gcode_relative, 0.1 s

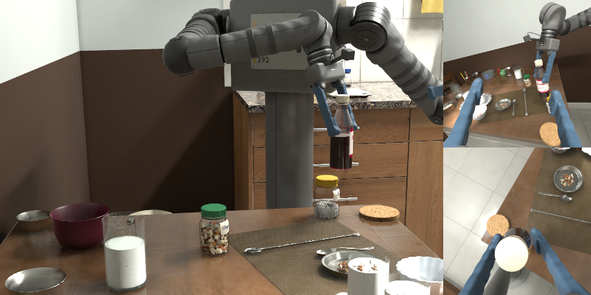R 368 232 235, 16 35 -92, 90 -43 0, 52. L 262 472 333, 70 -71 -7, -67 -62 -41, 124. Camera 1841 502 515, -91 -36 -21, -37 93 -2

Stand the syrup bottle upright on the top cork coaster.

T1 G91 G1 X0.0 Y0.0 Z0.0 A0.0 B0.0 C0.0 S42.8
